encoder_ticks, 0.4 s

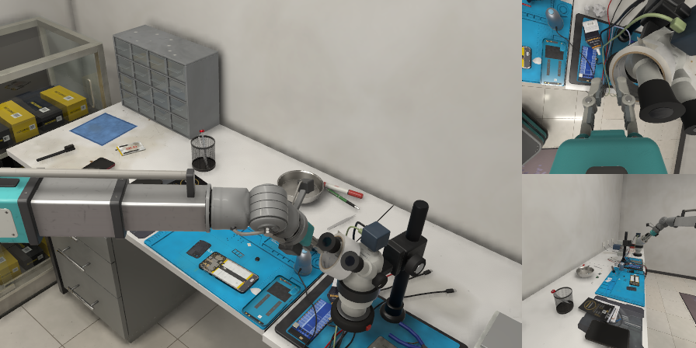R joints 4 120 120 25 -59 108, 880 14 301, 53 32 -78, 78 -54 31, 16. Torso joints 708. Camera 683 -737 1016, 9 81 -58, 100 -9 3
2093,120,120,2329,1377,3279,16,708

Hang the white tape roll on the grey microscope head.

2104,111,111,2374,1405,3247,16,708
